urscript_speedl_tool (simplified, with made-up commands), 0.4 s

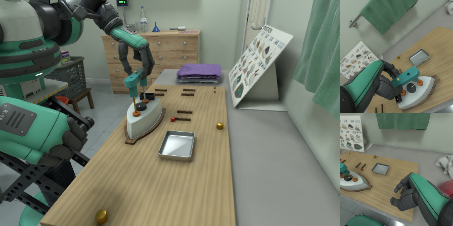R -191 209 293, -4 80 59, 96 19 -19, 7, tips 15 31 125, 15 63 125, 7 43 74, -10 40 66, -22 39 60. L -104 174 567, 1 100 0, -98 1 20, 22, tips 15 -28 124, 24 -64 125, 6 -65 125, -10 -42 56, -22 -42 51. Base. Camera 364, -2 48 88, 100 4 0

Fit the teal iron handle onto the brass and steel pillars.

right: speedl(in_tool([0.000, 0.000, 0.000, 0.00, 0.00, 0.00]), a=5)
right: rq_move(236)
right: set_thumb([0.000, 0.000, 0.000])
right: set_index([0.000, 0.000, 0.000])
right: set_middle([0.000, 0.000, 0.000])
right: set_ring([0.000, 0.000, 0.000])
right: set_little([0.000, 0.000, 0.000])
left: speedl(in_tool([0.000, 0.000, 0.032, 0.00, 0.00, 0.00]), a=5)
left: rq_move(237)
left: set_thumb([0.000, 0.000, 0.000])
left: set_index([0.000, 0.000, 0.000])
left: set_middle([0.000, 0.000, 0.000])
left: set_ring([0.000, 0.000, 0.000])
left: set_little([0.000, 0.000, 0.000])
set_base([0.000, 0.000, 0.000])
